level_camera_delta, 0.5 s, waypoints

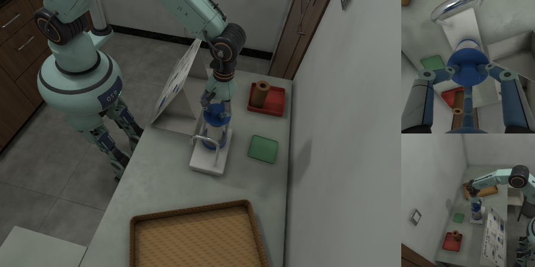R 76 610 510, -1 100 0, -45 0 90, 37, tips 0 -26 145, 23 14 145, -22 13 145. Base. Camera 828, 2 83 56, 100 -3 0

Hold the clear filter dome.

R500499500500626500485t500524488i469482480m530482480 B500500500
